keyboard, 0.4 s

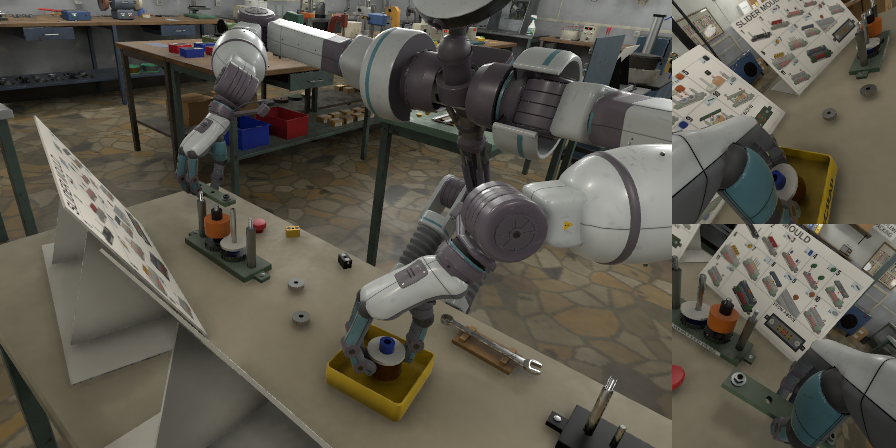R -281 452 1001, 0 100 0, -67 0 -74, 24, tips 21 35 153, 30 79 155, 6 80 155. L 102 466 493, 0 100 0, 98 0 20, 41, tips 21 -26 153, 29 -88 155, 6 -86 154. Base. Camera 514, 3 47 88, 100 -7 0

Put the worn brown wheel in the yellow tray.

R> x15 L> f14 x15
